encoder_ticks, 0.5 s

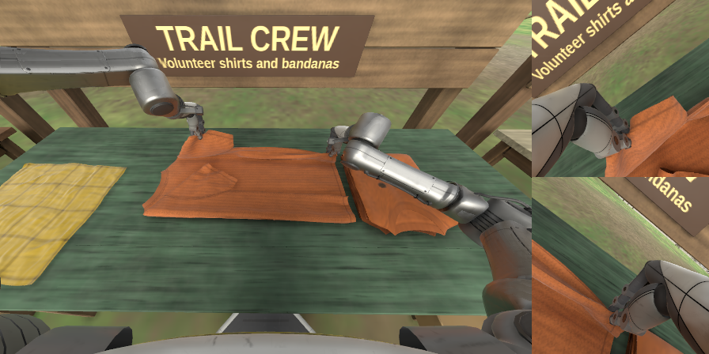R joints 40 54 -42 119 29 -79 62, 669 -252 869, 15 0 -99, 99 -1 15, 0, tips 17 42 135, 26 54 136, 3 53 135, -11 51 132. L joints 94 71 -89 103 -115 56 -115, 671 232 951, 10 0 -99, -99 0 -10, 0, tips 17 -41 135, 26 -55 136, 9 -55 136, -11 -52 132. Torso joints 624. Base. Head 0 48. Camera 134 0 1321, 67 0 -75, 0 -100 0
2504,2665,1566,3408,2376,1151,2751,0,17,42,135,26,54,136,3,53,135,-11,51,132,3112,2852,1034,3224,742,2681,734,0,17,-41,135,26,-55,136,9,-55,136,-11,-52,132,624,0,0,2048,2048,2594

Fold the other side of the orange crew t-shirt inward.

2474,2673,1568,3446,2341,1149,2769,0,23,82,114,19,31,124,6,41,129,-11,52,132,3102,2892,1040,3336,686,2710,818,0,23,-83,113,19,-33,125,6,-42,129,-11,-52,132,624,0,0,2048,2047,2594
